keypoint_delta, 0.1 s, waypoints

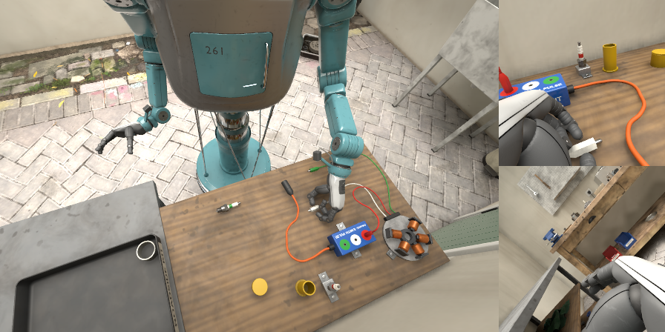R -453 716 437, -9 -1 -100, -99 7 9, 96, tips 15 -12 123, 21 106 124, 4 106 125. L 233 683 214, -49 85 -20, -37 1 93, 12, tips 18 -28 106, 17 -66 108, 6 -43 74. Base. Camera 1460, 4 88 47, 100 -5 0

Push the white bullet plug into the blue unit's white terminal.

R500500500 L500500500502501496499501504t500498500i500503500m500500500 B500500500
